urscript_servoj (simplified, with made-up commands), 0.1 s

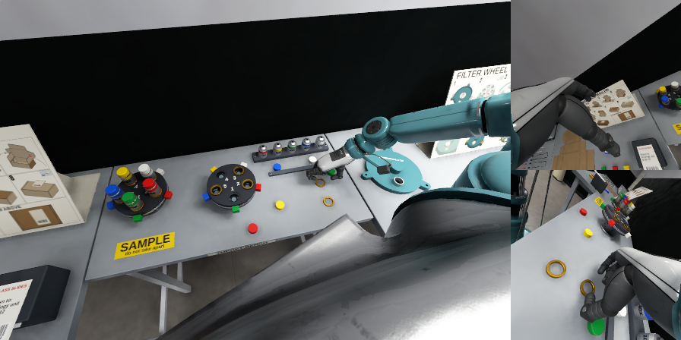R joints 79 89 -121 99 138 -31 -94, 304 -425 26, 0 0 -100, 49 87 0, 29, tips 16 16 107, 16 78 108, 6 44 74. L joints 108 58 -50 97 80 -112 33, 446 351 529, 0 0 -100, -100 0 0, 96, tips 15 12 123, 21 -106 124, 4 -106 125. Torso joints 391. Base. Head -31 54. Camera 105 -38 588, 51 -31 -81, -52 -85 0
right: servoj([1.3835, 1.5559, -2.1036, 1.7269, 2.4066, -0.5491, -1.6321])
right: rq_move(177)
right: set_thumb([0.016, 0.016, 0.107])
right: set_index([0.016, 0.078, 0.108])
right: set_middle([0.006, 0.044, 0.074])
left: servoj([1.8910, 1.0056, -0.8648, 1.6867, 1.3957, -1.9542, 0.5740])
left: rq_move(0)
left: set_thumb([0.015, 0.012, 0.123])
left: set_index([0.021, -0.106, 0.124])
left: set_middle([0.004, -0.106, 0.125])
set_torso([0.391])
set_base([0.000, 0.000, 0.0000])
set_head([-0.5456, 0.9386])

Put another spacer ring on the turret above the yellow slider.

right: servoj([1.3469, 1.5172, -2.1157, 1.6891, 2.4886, -0.5195, -1.7137])
right: rq_move(182)
right: set_thumb([0.016, 0.018, 0.107])
right: set_index([0.016, 0.075, 0.108])
right: set_middle([0.007, 0.044, 0.074])
set_base([0.000, 0.000, -0.0004])
set_head([-0.5428, 0.9384])
